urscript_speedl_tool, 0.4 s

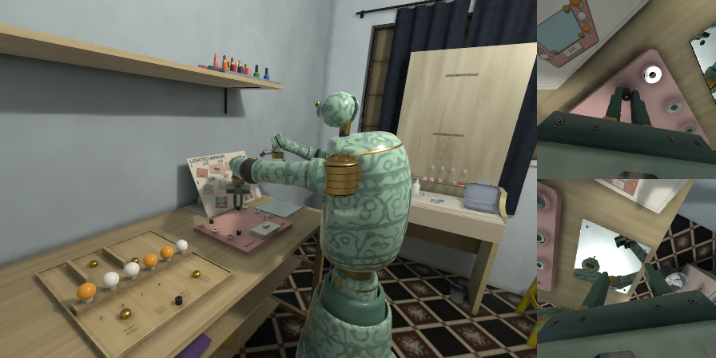R 59 356 1337, 0 100 1, 0 -1 100, 61. L -126 452 1144, 0 100 0, 100 0 6, 16. Base. Camera 500, 1 26 97, 100 -5 0

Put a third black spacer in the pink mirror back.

speedl(in_tool([0.000, 0.000, 0.000, 0.00, 0.00, 0.00]), a=5) # right
rq_move(114) # right
speedl(in_tool([-0.001, 0.001, 0.030, 0.00, 0.00, 0.00]), a=5) # left
rq_move(232) # left
set_base([0.000, 0.000, 0.000])
